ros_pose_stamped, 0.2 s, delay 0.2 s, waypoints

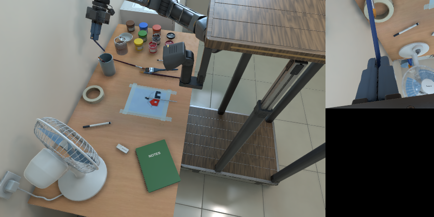R 883 54 298, 16 61 -77, -98 18 -6, 6. Camera 415 809 951, 9 -54 -84, -98 -19 1
pose: {position: {x: 0.8834, y: 0.0541, z: 0.2982}, orientation: {x: -0.611, y: 0.717, z: 0.194, w: 0.275}}
gripper: {position: 0.0060}

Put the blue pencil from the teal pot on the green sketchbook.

pose: {position: {x: 0.8043, y: 0.1269, z: 0.3257}, orientation: {x: -0.492, y: 0.800, z: 0.266, w: 0.216}}
gripper: {position: 0.0000}
